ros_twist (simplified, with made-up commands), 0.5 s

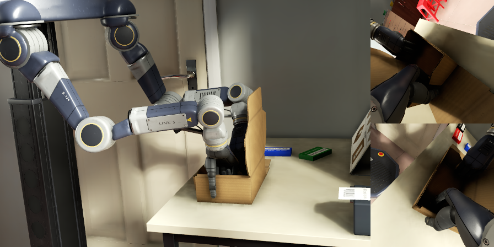R 510 0 26, 6 -30 -95, -18 93 -31, 16, tips 15 30 125, 21 60 126, 4 61 125, -10 40 67, -21 39 60. L 503 218 22, 25 16 -95, -6 99 15, 0, tips 17 -40 124, 21 -54 127, 3 -50 122, -10 -41 65, -22 -39 60. Base. Camera 1125 -1115 498, -52 83 -21, 85 51 -7

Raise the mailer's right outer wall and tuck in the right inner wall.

right_twist: {linear: {x: 0.001, y: -0.015, z: 0.039}, angular: {x: 0.33, y: 0.08, z: 0.00}}
right_gripper: {position: 0.001}
right_thumb: {thumb_x: -0.003, thumb_y: -0.018, thumb_z: 0.003}
right_index: {index_x: 0.004, index_y: 0.014, index_z: 0.005}
right_middle: {middle_x: 0.003, middle_y: 0.015, middle_z: 0.008}
right_ring: {ring_x: 0.002, ring_y: 0.000, ring_z: -0.005}
right_little: {little_x: 0.000, little_y: 0.000, little_z: -0.005}
left_twist: {linear: {x: 0.000, y: 0.002, z: -0.001}, angular: {x: 0.00, y: 0.00, z: 0.00}}
left_gripper: {position: 0.000}
left_thumb: {thumb_x: 0.000, thumb_y: 0.000, thumb_z: 0.000}
left_index: {index_x: 0.000, index_y: 0.000, index_z: 0.000}
left_middle: {middle_x: 0.000, middle_y: 0.000, middle_z: 0.000}
left_ring: {ring_x: 0.000, ring_y: 0.000, ring_z: 0.000}
left_little: {little_x: 0.000, little_y: 0.000, little_z: 0.000}
cmd_vel: {linear: {x: 0.000, y: 0.001}, angular: {z: 0.005}}
